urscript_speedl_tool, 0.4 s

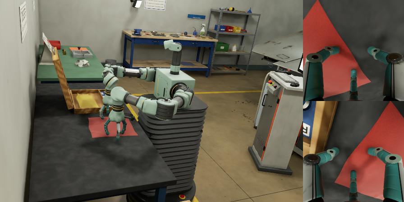R -201 745 1590, -1 100 3, 30 3 -95, 79, tips 0 -48 146, 41 23 146, -42 24 146. L -125 745 1350, 0 100 -2, 31 -2 -95, 79, tips 0 48 147, 41 -23 147, -41 -23 147. Base. Camera 761, 4 36 93, 99 -10 0

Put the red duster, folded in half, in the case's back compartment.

speedl(in_tool([0.000, 0.014, 0.000, 0.00, 0.00, 0.00]), a=5) # right
rq_move(110) # right
set_thumb([0.000, 0.000, 0.000]) # right
set_index([0.000, 0.000, 0.000]) # right
set_middle([0.000, 0.000, 0.000]) # right
speedl(in_tool([-0.001, -0.016, 0.001, 0.00, 0.00, 0.00]), a=5) # left
rq_move(111) # left
set_thumb([0.000, 0.000, 0.000]) # left
set_index([0.003, -0.002, -0.001]) # left
set_middle([-0.003, -0.005, 0.000]) # left
set_base([0.000, 0.000, 0.000])
